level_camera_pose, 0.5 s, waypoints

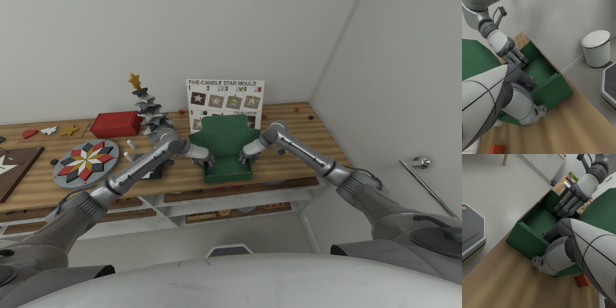R 94 664 429, 0 100 0, -98 0 -18, 4, tips 18 46 133, 25 66 134, 7 65 133, -11 64 130. L -130 651 398, 3 100 0, -100 3 -6, 10, tips 17 -41 132, 24 -67 134, 6 -67 134, -11 -71 131. Base. Head -4 53. Camera 692, 0 80 59, 100 0 0
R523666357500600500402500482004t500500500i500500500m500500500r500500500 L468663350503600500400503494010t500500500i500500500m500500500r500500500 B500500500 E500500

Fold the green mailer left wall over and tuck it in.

R523666357500600500402500482000t493529486i498485494m499491496r500496498 L468662350509600501401509494000t500481492i499512497m500506498r500504499 E501500
